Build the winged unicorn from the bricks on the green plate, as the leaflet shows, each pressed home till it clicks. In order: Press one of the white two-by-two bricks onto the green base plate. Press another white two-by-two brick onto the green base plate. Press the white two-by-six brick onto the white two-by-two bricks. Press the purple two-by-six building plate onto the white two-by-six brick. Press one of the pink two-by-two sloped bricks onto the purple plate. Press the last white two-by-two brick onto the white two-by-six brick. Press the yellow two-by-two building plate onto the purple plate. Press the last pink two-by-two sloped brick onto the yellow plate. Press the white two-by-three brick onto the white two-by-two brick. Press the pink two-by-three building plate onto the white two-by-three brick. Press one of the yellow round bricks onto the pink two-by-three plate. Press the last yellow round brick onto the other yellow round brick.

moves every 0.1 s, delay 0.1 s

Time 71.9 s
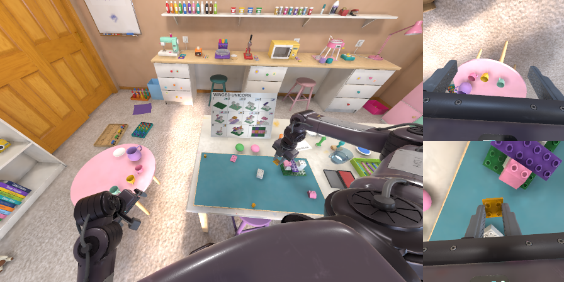C548 R592664358500600500550500413025e613561294 L424648290492596526446518418110e445627193 E478548

R542485497500532500500
R536496497500527500500
R525507498500519500500
R514514498500511499500
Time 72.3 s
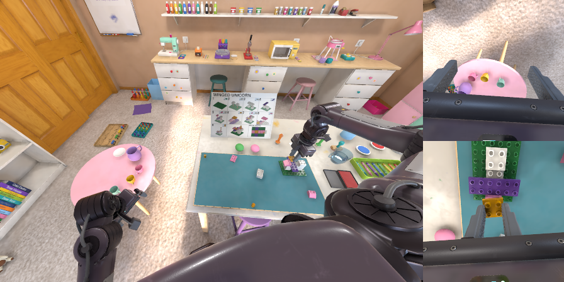C548 R610657357500600500507500400025e616558289 L424648291492596526446518418110e445627193 E478548

R505512499500505499500
R501507498
hold
hold
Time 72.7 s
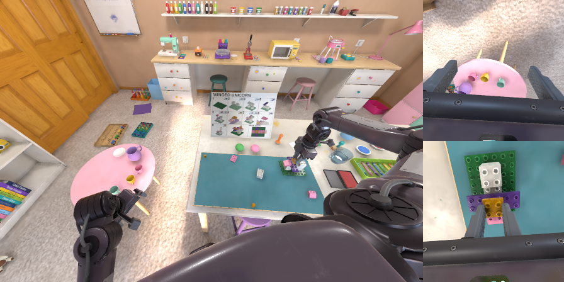C548 R614662357500600499496499400025e615559290 L424648291492596526446518418110e445627193 E478548

R499499499
hold
hold
R499502499
R498505499501499500500
